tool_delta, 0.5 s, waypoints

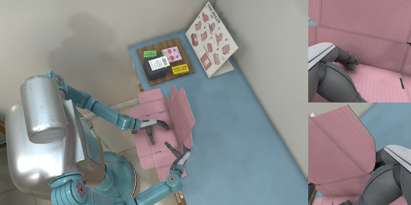R 68 1257 390, -38 15 91, 89 33 31, 96, tips 15 -12 123, 21 106 124, 1 101 126. L -18 1333 451, 56 63 -53, -72 5 -69, 96, tips 15 12 123, 21 -106 124, 4 -104 126. Base. Camera 1354, -4 90 44, 100 4 0

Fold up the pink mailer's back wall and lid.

R447538438500495509499t500501500i501500500m503506499 L489504509496499496500t500500500i500500500m492507501 B500500500
